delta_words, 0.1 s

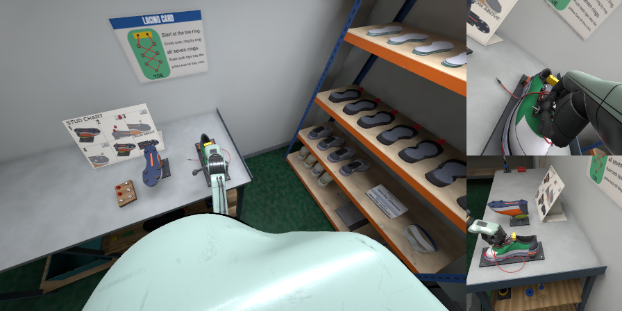R -120 730 499, -3 97 23, -21 -23 95, 0, tips 20 46 130, 25 63 132, 8 54 75, -13 52 67. Base. Camera 822, 0 81 59, 100 0 0

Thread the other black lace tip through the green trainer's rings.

R right 3 up 1 away 1 tipaway 0t505521487i504481487m500500500r500500499 B500500500
